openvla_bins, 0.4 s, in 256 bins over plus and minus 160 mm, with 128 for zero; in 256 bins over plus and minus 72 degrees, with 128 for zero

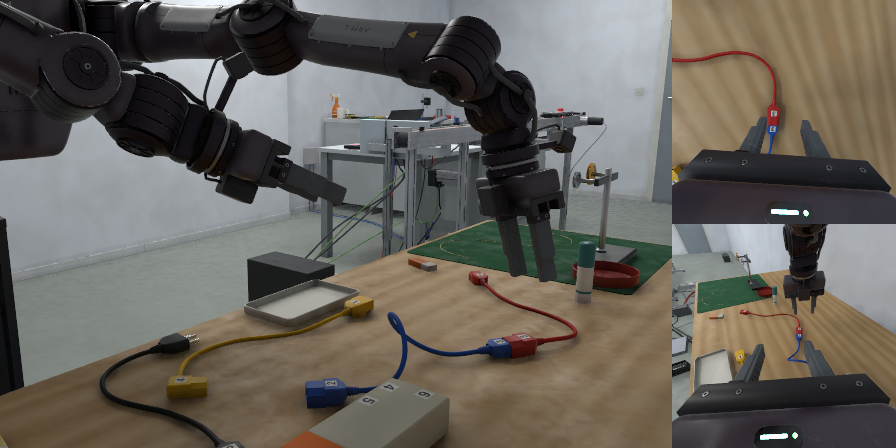R -17 -37 714, 83 34 45, 44 9 -89, 56. L 244 55 772, 22 97 11, 32 3 -95, 48. Camera 332, 0 -98 -21

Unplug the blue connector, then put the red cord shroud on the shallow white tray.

128 156 134 128 128 128 130 128 156 134 128 128 128 113
